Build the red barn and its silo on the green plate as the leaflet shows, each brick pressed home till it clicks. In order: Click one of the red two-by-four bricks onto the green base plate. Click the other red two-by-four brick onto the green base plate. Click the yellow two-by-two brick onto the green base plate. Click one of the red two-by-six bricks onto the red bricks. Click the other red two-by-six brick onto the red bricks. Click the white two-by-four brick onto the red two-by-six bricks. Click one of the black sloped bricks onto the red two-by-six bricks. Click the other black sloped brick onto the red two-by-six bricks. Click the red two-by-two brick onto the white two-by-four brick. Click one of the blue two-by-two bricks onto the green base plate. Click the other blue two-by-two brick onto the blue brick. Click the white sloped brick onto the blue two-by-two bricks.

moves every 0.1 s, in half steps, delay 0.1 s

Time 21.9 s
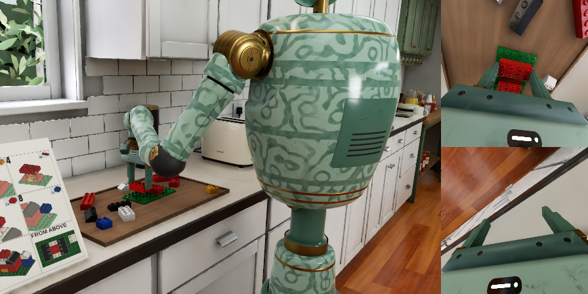C513 R592598653500600499413499451110e575552584 L438603553500600499417501555062e468561489

L501506498502500501500
hold
hold
hold
hold
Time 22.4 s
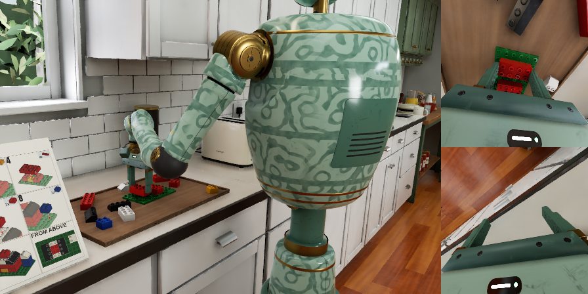C513 R592598653500600499413499451110e575552584 L438605553500600500417500555062e469561489

hold
L499504502
L499508502
L499508502
L500508500
L503506499
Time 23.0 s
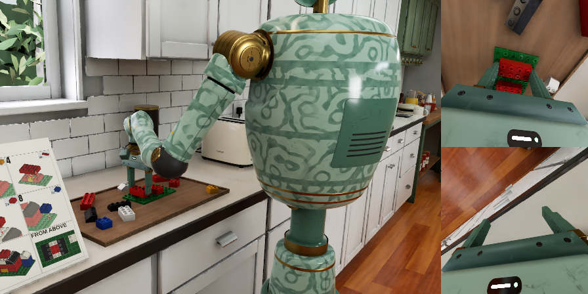C513 R592598653500600499413499451110e575552584 L438606553500600500417500555062e469562489

L503506499
L500510500
L500516500
L500524500
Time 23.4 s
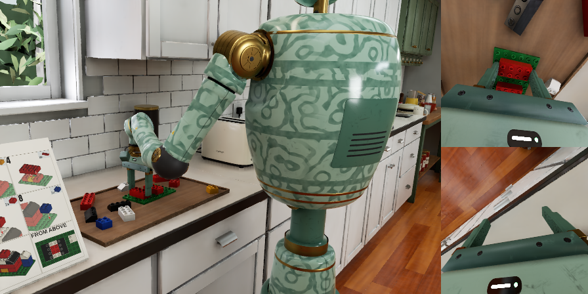C513 R593598653500600499413499451110e575552584 L438607553500600500417500555062e470562489

L500530500
L500526500
L500524500
L501514498
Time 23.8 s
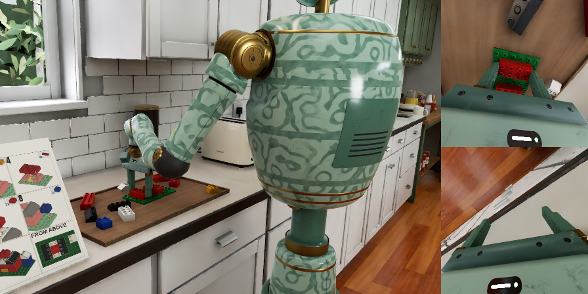C513 R593598652499600500413499451110e575552584 L438608554500600500417500555062e470562490

L501504498
L500502500
hold
L501502498
